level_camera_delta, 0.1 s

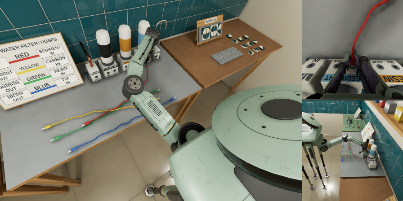R 32 707 790, -9 99 14, -83 0 -55, 13. Base. Camera 1616, 9 83 55, 99 -11 0

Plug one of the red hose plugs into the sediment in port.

R496500507501500500487 B500500500
